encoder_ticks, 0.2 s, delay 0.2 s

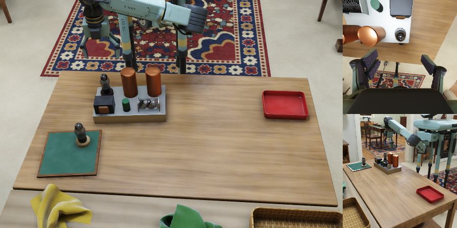R joints -32 112 58 110 57 109 90, 548 -186 208, 0 0 -100, -1 -100 0, 103. Torso joints 549. Base. Camera 1691 27 1081, -69 2 -73, 6 100 -3
1684,3318,2713,3304,2696,3288,3075,103,549,0,0,2048

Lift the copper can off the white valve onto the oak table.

1573,3303,2722,3313,2710,3282,3198,72,550,0,0,2048
